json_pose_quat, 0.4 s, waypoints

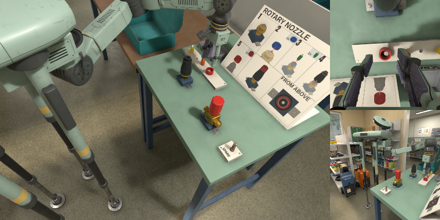R 707 -257 951, 0 0 -100, 40 92 0, 49. Base. Camera 22 -611 1543, 46 40 -79, 69 -72 4
{"arm": {"position": [0.707, -0.257, 0.951], "rotation": [0.002, -0.203, -0.979, -0.002], "gripper": 0.049}, "base": [0.000, 0.000, 0.000]}

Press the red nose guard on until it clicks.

{"arm": {"position": [0.721, -0.263, 0.914], "rotation": [-0.003, -0.212, -0.977, -0.001]}}
